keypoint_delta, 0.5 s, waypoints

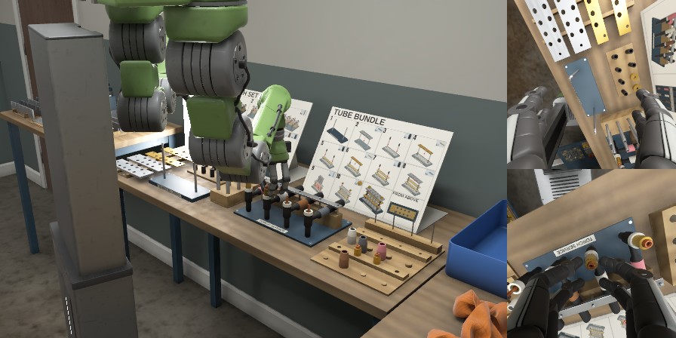R 54 575 1358, 0 100 0, -40 0 91, 23, tips 19 -20 147, 18 20 147, -18 19 147, -18 -19 147. L -257 460 1661, 0 100 0, 92 0 40, 126, tips 18 74 147, 18 -74 147, -18 -74 147, -18 74 147. Base. Camera 1529, 0 35 93, 100 0 0

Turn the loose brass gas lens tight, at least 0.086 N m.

R482500509531500544470500459i500499500m500499500r500501500 L500500500 B500500500
